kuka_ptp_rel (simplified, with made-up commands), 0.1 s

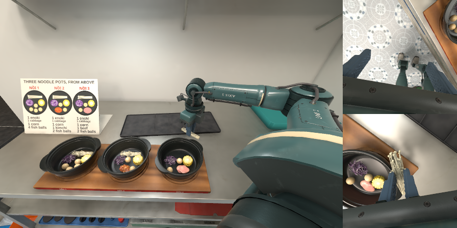R joints 75 79 -79 109 -94 86 20, 400 -398 116, 2 1 -100, 17 -98 0, 16. L joints 105 47 -94 87 -80 97 -139, 508 259 242, 0 0 -100, 0 -100 0, 110. Torso joints 380. Base. Head -38 35. Camera 99 -54 525, 65 -51 -57, -62 -79 0

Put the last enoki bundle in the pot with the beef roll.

R: PTP_REL {A1 -0.27, A2 -1.10, A3 0.08, A4 1.67, A5 -0.54, A6 0.35, A7 -4.96}
R: GRIP(12.2)
